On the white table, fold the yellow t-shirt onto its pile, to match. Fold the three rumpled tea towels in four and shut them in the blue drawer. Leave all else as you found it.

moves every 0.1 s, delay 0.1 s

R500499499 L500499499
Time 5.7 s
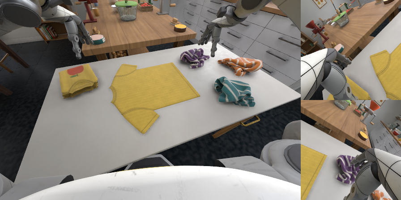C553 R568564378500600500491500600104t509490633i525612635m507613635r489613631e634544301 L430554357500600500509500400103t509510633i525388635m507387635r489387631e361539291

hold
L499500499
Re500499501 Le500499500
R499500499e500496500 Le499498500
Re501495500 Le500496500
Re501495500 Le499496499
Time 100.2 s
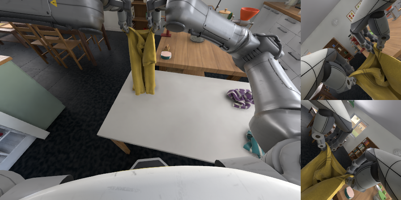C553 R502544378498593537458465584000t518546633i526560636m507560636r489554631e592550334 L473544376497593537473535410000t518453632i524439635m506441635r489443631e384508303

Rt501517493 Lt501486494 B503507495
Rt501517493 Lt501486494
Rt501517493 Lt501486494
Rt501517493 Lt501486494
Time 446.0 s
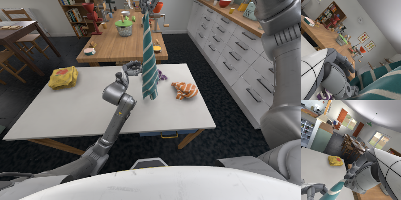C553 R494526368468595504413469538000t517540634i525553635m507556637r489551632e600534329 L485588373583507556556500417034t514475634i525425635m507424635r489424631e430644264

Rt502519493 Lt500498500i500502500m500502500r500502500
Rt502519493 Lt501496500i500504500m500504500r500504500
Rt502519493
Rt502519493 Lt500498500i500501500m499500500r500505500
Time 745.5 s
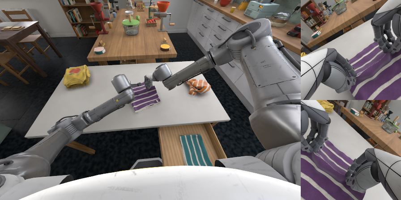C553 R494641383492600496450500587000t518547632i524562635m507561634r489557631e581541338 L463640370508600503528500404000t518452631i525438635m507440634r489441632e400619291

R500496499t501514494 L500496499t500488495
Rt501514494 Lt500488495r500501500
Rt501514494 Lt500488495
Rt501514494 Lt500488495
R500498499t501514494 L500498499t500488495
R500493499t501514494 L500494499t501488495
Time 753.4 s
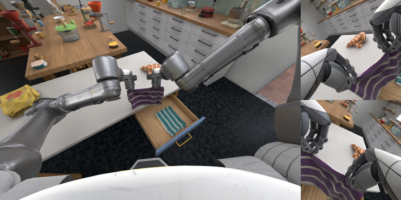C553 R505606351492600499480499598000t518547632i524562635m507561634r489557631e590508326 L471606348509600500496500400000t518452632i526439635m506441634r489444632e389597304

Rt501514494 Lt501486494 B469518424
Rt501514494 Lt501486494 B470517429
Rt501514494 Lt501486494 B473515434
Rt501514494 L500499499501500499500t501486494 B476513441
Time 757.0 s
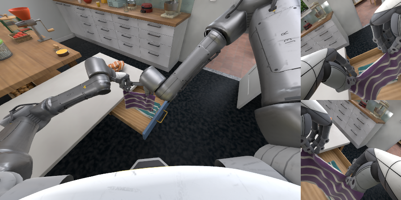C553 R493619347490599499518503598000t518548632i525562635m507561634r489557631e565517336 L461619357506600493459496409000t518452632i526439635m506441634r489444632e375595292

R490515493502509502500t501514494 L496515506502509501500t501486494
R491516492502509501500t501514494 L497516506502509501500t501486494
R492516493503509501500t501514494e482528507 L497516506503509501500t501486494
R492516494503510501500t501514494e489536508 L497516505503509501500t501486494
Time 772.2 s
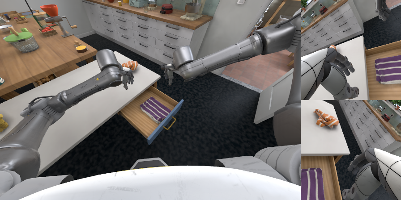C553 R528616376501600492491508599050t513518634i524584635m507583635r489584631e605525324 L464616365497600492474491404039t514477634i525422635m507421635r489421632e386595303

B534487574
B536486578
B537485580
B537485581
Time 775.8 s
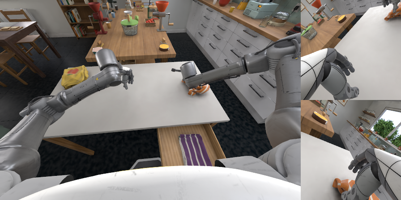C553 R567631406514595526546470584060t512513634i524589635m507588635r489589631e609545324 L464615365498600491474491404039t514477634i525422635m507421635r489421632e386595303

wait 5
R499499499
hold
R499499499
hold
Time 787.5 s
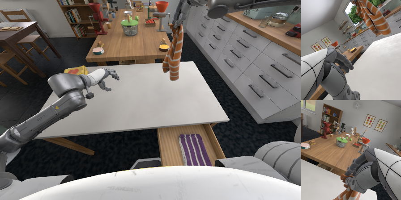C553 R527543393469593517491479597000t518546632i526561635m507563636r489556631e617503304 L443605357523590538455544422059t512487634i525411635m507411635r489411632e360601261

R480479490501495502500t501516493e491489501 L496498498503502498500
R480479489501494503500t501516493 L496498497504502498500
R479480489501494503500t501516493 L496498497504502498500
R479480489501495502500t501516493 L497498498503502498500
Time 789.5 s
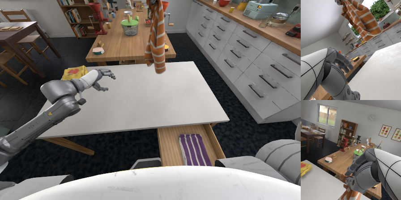C553 R501522382457590512473475593000t518546632i526561635m507563636r489556631e607493306 L440604356533582547454557432059t512487634i525411635m507411635r489411632e357602251

Rt501516493
Rt501516493
Rt501516493
Rt501516493
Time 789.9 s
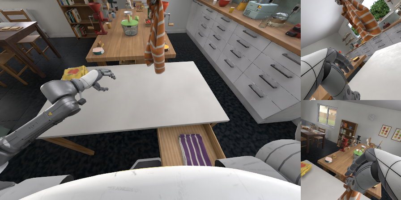C553 R501522381457590512473474593000t518546632i526561635m507563636r489556631e607493306 L440603356533582547454557432059t512487634i525411635m507411635r489411632e357602251

Rt501516493
Rt501516493
Rt501516493
Rt501516493
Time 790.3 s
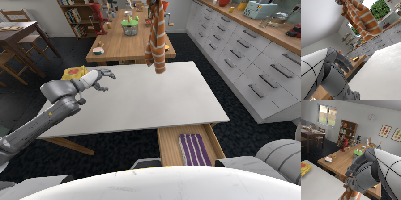C553 R501522381457590512473474593000t518546632i526561635m507563636r489556631e607493306 L440603356532582547454557432059t512487634i525411635m507411635r489411632e357602251

Rt501516493
Rt501516493
Rt501516493
Rt501516493
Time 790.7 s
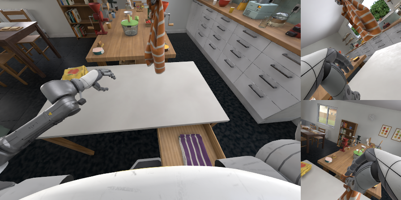C553 R501522381457590512473475593000t518546632i526561635m507563636r489556631e607493306 L440603356532582547454557432059t512487634i525411635m507411635r489411632e357602251

Rt501516493
Rt501516493
Rt501516493
Rt501516493
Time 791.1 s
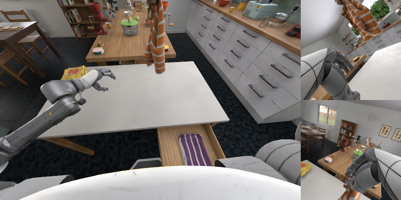C553 R501522381457590512473475593000t518546632i526561635m507563636r489556631e607493306 L440603356532582547454557432059t512487634i525411635m507411635r489411632e357602251

Rt501516493
Rt501516493
Rt501516493
Rt501516493
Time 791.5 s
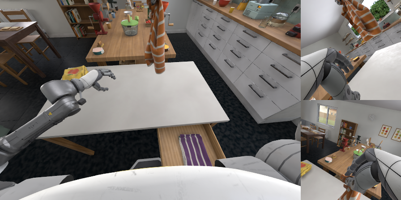C553 R501522381457590512473475593000t518546632i526561635m507563636r489556631e607493306 L440603356532582547454557432059t512487634i525411635m507411635r489411632e357602251

Rt501516493
Rt501516493
Rt501516493
R501499498500498500500t501516493 L501498500499500499500
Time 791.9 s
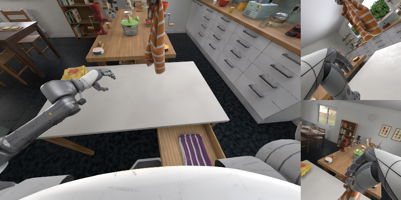C553 R501522381457590512473475593000t518546632i526561635m507563636r489556631e607493306 L440603356532582547454557432059t512487634i525411635m507411635r489411632e357602251

R501499497501495501500t501516493 L501497503497501498500
R500499496501491501500t501516493 L501496506494502496500
R500499494500488500500t501516493 L501494508492503495500
R500498494500487500500t501516493 L501494508491504494500
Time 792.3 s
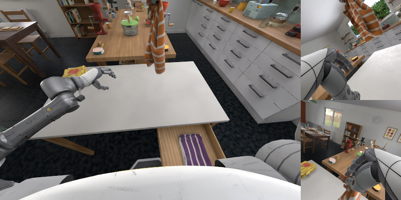C553 R501522380456589509465474590000t518546632i526561635m507563636r489556631e608495306 L440603358537583541455555430059t512487634i525411635m507411635r489411632e356599253

R500498494500486500500t501516493 L501494509491504493500
R500499493500486500500t501516493 L501494509490504493500
R500499493500486500500t501516493 L501494509490504494500
R500499494500486500500t501516493 L501494509491504494500
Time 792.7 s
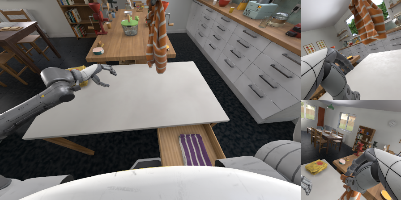C553 R500522377455589499445474579000t518546632i526560635m507563636r489556631e610498307 L441600362548584525455548424059t512487634i525411635m507411635r489411632e352584262

R499498494500485500500t501516493 L501494509491504493500
R499498494500485500500t501516493e495509511 L501494509490503493500
R500498494500486500500t501516493 L502494509490503494500
R500498493500486500500t501516493 L502495508491504494500
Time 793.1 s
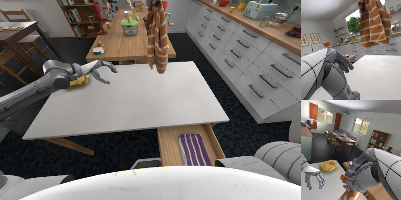C553 R500521375457589489429473566000t518546632i526560635m507563636r489556631e609502311 L442599366557581510456541420059t512487634i525411635m507411635r489411632e352576268

R499498493500486500500t501516493 L502495508491504494500
R499499494500486500500t501516493 L503495509490504494500
R500499495499486500500t501516493 L503495509490504494500
R500499494499485500500t501516493 L503496509491503493500
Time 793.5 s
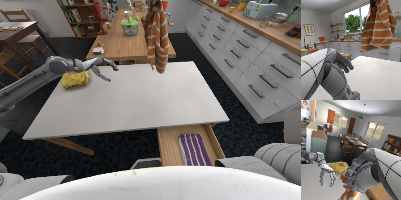C553 R499521372460589481417473550000t518546632i526560635m507562636r489556631e606507316 L443597369565576495454534418059t512487634i525411635m507411635r489411632e355577275

R499498494500485500500t501516493 L502496508490502492500
R499498494500486500500t501516493 L503496507490501491500
R499498494500486500500t501517493 L503496508490500491500
R499499494500486499500t501516493e483506512 L503497508490500491500
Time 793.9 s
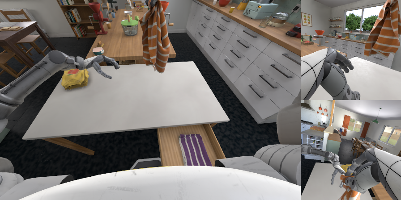C553 R499521370465589473409473531000t518546632i526560635m507562636r489556631e601512322 L444595373574565483457527414059t512487634i525411635m507411635r489411632e359580280

R499499494500486499500t501517493e481503512 L503497508490500490500
R499499494500486500500t501517493 L503497508490500490500
R499498494500486500500t501517493 L504497508490500491500
R499498494500486500500t501517493 L504497508490500491500
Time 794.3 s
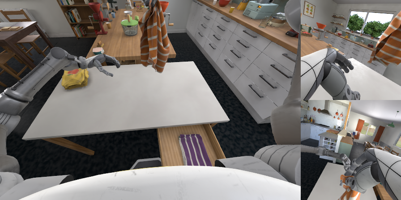C553 R499521367471590466404474511000t518546632i526560635m507562636r489556631e594513326 L446594376583550474460520411059t512487634i525411635m507411635r489411632e364584285

R498498494499486500500t501517493i497488496 L504498507490500490500
R498499494499486499500t501517493e475511513 L505498507490500490500
R499498493500486499500t501517493e475511513 L505498507490500490500
R499499494500486500500t501517493i498488495m499492497r500499500 L505498507490500491500
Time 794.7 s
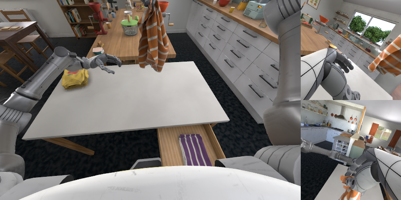C553 R498520365479590461404474491000t518545633i525560635m507562636r489556631e586517331 L448592379589533467462512408059t512487634i525411635m507411635r489411632e368588289

R499499494500487500500t501518493 L505498507490500491500
R499499494500487500500t501518493 L505498506491500491500
R499498494500488500500t502518492i497488495 L506498505492500491500
R499498495500490499500t502518492m500492496r500499500 L504498505493500493500e509502509
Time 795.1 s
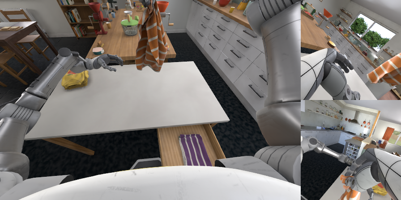C553 R498520363486590458407473475000t518545633i525560635m506562636r489555631e579517333 L449591382592518464463505407059t512487634i525411635m507411635r489411632e371590291

R500498496500492499500t502518492 L504499503494500495500
R501499496500495500500t502518492i498487495 L503499501497500497500
R501499497t502518493 L502499499499500499500
Rt502518493 L501498499
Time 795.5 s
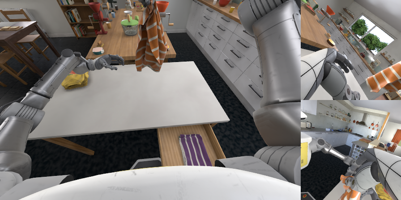C553 R497520362490590457410474466000t518545633i524560635m506561635r489555631e574517334 L451591384592509463463501407059t512487634i525411635m507411635r489411632e374591293

Rt502518493
Rt502518492
Rt502518492
Rt502518492
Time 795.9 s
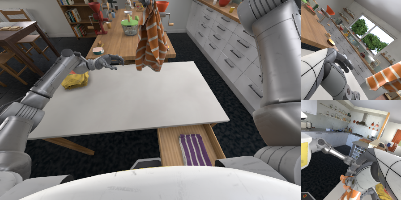C553 R497520362490590457410474466000t518546633i524560636m506561635r489555631e574517334 L450591384592509463463501407059t512487634i525411635m507411635r489411632e374591293

Rt502518492
Rt502518492
Rt502518492
Rt502518492m500492497
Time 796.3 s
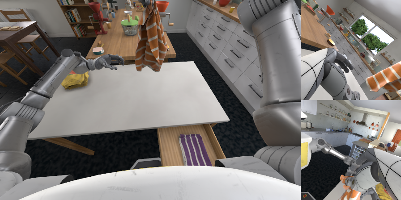C553 R497520362490590457410474466000t518546633i524560636m506561635r489555631e574517334 L450591384592509463463501407059t512487634i525411635m507411635r489411632e374591293

Rt502518492
Rt502518492
Rt502518492
Rt502519492
Rt502519492
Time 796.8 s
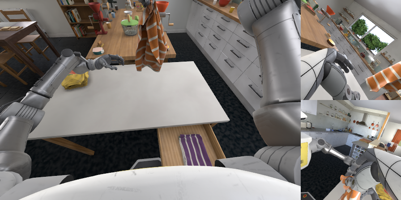C553 R497520362490590457410474466000t518545633i524560636m506561636r489555631e574517334 L450591384592509463463501407059t512487634i525411635m507411635r489411632e374591293

Rt502519492
Rt502519492
Rt502519492
Rt502519492
Rt502519492
Rt502519492
Rt502519492
Rt502519492
Rt502519492
Rt502519492
Rt502519492
Rt502519492 L502499496500498500500t501496500i500504500m500504500r500504500
Rt502519492 L503498491500496499500t501495500i500505500m500505500r500505500
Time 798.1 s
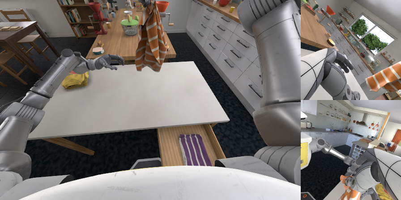C553 R497520362490590457410474466000t518545633i524560636m506561636r489555631e574517334 L450591384593509463463501407059t512487634i525411635m507411635r489411632e373591292

Rt502519492 L505497485500493498500t501495500i500505500m500505500r500505500
Rt502519492 L507497481499490498500t501496500i500505500m500505500r500505500
Rt502519492 L510497479499488498500t500501500i500501500m500501500
Rt502519492 L512497480500488497500t500495500i500503500m500502500
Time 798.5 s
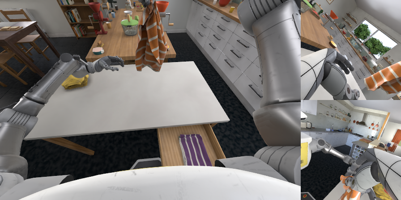C553 R497520362490590457410474466000t518545633i524560636m506561636r489555631e574517334 L453590378596507474474500403047t513481634i525418635m507418635r489417632e366592282

Rt502519492 L514498482500488497500t500500501i500501500
Rt502519492 L516499484499488497500t500498500
Rt502519492 L517499485499488497500t500491498i500506499m500504499
Rt502519492 L518498487500488497500t500499500i500501500m500501500
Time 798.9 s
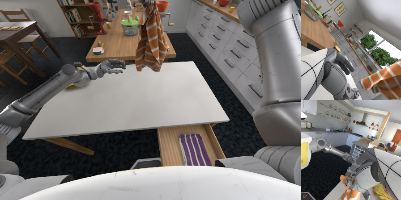C553 R497520362490590457410474466000t518545633i524560636m506561636r489555631e574517335 L458590373599503490490501401045t513480634i525419635m507419635r489419632e360589276

Rt502519492 L519497489500489498500t500498500i500502500m500503500r500504500
Rt502519492 L520498492500490499500t500500501m500500501
Rt502519492 L520499495500491500500t500491498i500505499m500502499
Rt502519492 L521500496500492500500t500499500i500501500m500502500
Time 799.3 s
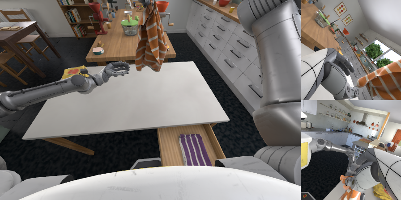C553 R497520362490590457410474466000t518545633i524560636m506561636r489555631e573517335 L465589369600500506506501400038t514477634i525422635m507422635r489422632e357568282

Rt502519492 L519500496500494500500t500494499i500503500m500503500
Rt502519492 L515499497499496501500t499503501i500499501m500500501
Rt502519492 L510499498500498501500m500500501
Rt502519492 L505499499500499501500m500499500
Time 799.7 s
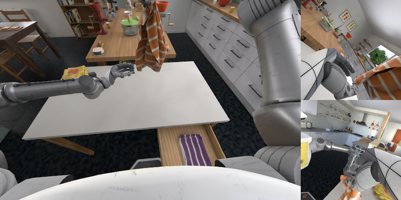C553 R497520362490590457410474466000t518545633i524560636m506561636r489555631e573517335 L473589368599500516516500401031t515472633i525425635m507424635r489423632e360561289

Rt502519492 L502499499
Rt502519492 L501498499500500500500
Rt502519492
Rt502519492 L503499499t500498500i500502500m500501500r500502500
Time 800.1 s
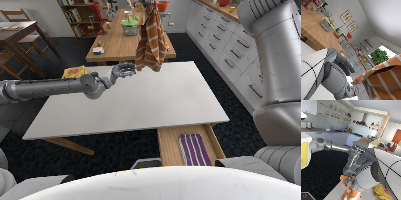C553 R497520362490590457410474466000t518545633i524560636m506561636r489555631e573517335 L474589368598500517517500402035t514475634i525424636m507423635r489423632e361560291

Rt502519492 L506499500t501493499i500505499m500502499
Rt502519492 L509499500t500499500i500501500m500501500
Rt502519492 L513498500m500502500
Rt502519492 L514498500
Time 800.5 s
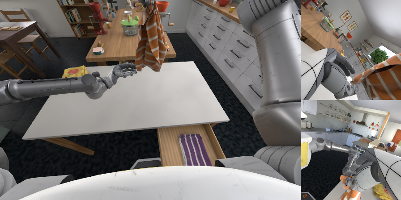C553 R497520362490590457410474466000t518545633i524560636m506561636r489555631e573517335 L476589369599500517517500401029t515471634i525427635m507424635r489425632e363560293

Rt502519492 L513499500m500501500
Rt502519492 L511499500
Rt502519492 L509498500
Rt502519492 L505498499
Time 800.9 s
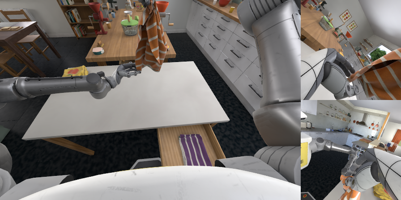C553 R497520362490590457410474466000t518545633i524560636m506561636r489555631e573517335 L481589369599500517517500401031t515473634i525425636m507425635r489425632e365560296

Rt502519492 L503499499
Rt502519492
Rt502519492
Rt502519492
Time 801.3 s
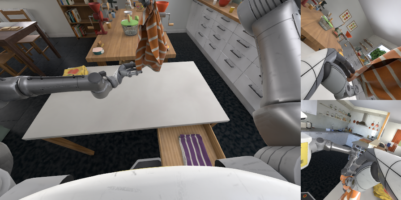C553 R497520362490590457410474466000t518545633i524560636m506561636r489555631e573517334 L482589369598500517517500402031t515473634i525425636m507425635r489425632e366560297

Rt502519492 Lt501497500i500504500m500503500r500504500
Rt502519492 Lt500496500i500503500m500501500
Rt502519492 Lt501489497i499507498m500503499
Rt502519492 Lt500499500i500501500m500502500
Rt502519492 Lt500498500i500504500m500504500r500504500
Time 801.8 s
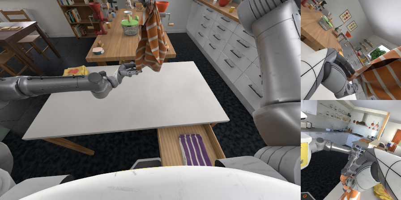C553 R497520362490590457410474466000t518545633i524560636m506561636r489555631e573517335 L482589369599500517517500401020t516466633i524431635m507428635r489429632e366560297

Rt502519492 Lm500504501
Rt502519492 Lt500498501m500504500
Rt502519492 Lt500497499i500502499m500501499
Rt502519492 Lt500501500i500501500m500501500
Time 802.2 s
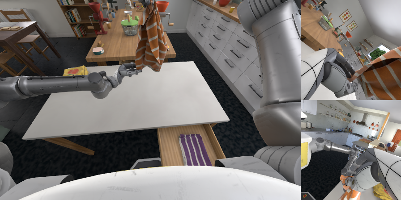C553 R497520362490590457410474466000t518545633i524560636m506561636r489555631e573517335 L482589369599500517517500401017t516466634i525433635m506432635r489432632e366560297

Rt502519492 Lt500498500
Rt502519492 Lt500493498i500503499m500503499r500504500
Rt502519492 Lt500499500i500501500m500502500
Rt502519492 Lt500498500i500503500m500504500
Rt502519492 Lt500499500i499500500m500500501r500503500
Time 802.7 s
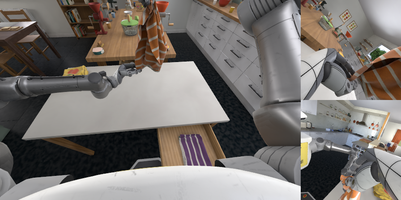C553 R497520362490590457410474466000t518545633i524560636m506561636r489555631e573517335 L482589369599500517517500401011t516463633i525436635m506435635r489436632e366560297

Rt502519492 Lt501488497i499506498m500503499r500503500
Rt502519492 Lt500501501i500501501m500501500r499500500
Rt502519492 Lt499502501i501499501r500501500
Rt502519492 Lt500495498i500503499m500503499r500503500
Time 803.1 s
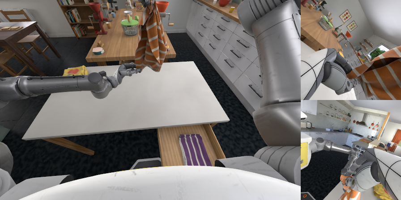C553 R497520362490590457410474466000t518545633i524560636m506561636r489555631e573517335 L482589369599500517517500401006t517460634i524438635m506437635r489438632e366560297

Rt502519492 Lt502482494i499510496m500507498r500505500
Rt502519492 Lt501484494i499509497
Rt502519492 Lt501487494i499508497
Rt502519492 Lt501486494i498509496m499504498r500501500
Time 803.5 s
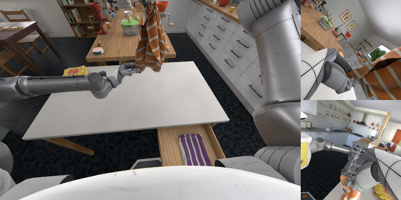C553 R497520362490590457410474466000t518545633i524560636m506561636r489555631e573517335 L482589369599500517517500401000t518454632i525440634m507441634r489442632e366560297

Rt502519492 Lt501486494r500501500
Rt502519492 Lt501486494
Rt502519492 Lt501486495i499510497
Rt502519492 Lt501486495
Rt502519492 Lt501486495
Rt502519492 Lt501485494i498511496m500505499r500501500
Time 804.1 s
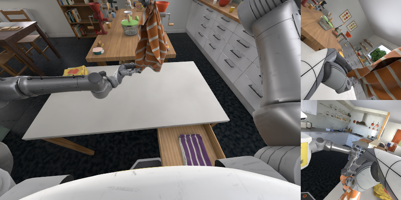C553 R497520362490590457410474466000t518545633i524560636m506561636r489555631e573517335 L482589369599500517517500401000t518453632i525440635m506442634r489443632e366560297

Rt502519492 Lt501485494r500502500
Rt502519492 Lt501485493
Rt502519492 Lt501484494i498512496m500505498
Rt502519492 Lt501484493
Rt502519492 Lt501484493r500501500
Rt502519492 Lt501484493i497512495m500506497
Rt502519492 Lt501483493
